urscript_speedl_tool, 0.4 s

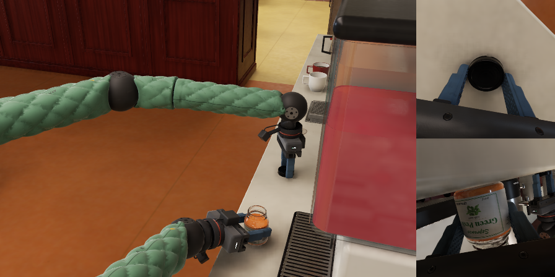R 119 697 839, 83 24 50, -52 0 85, 58. L 240 723 1135, 2 100 0, -9 0 100, 49. Camera 738, 0 48 88, 100 0 0

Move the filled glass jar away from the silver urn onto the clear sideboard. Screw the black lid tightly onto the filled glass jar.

speedl(in_tool([-0.001, 0.000, -0.002, 0.00, 0.01, 0.00]), a=5) # right
rq_move(145) # right
speedl(in_tool([0.006, -0.016, -0.029, 0.00, 0.01, -0.13]), a=5) # left
rq_move(164) # left
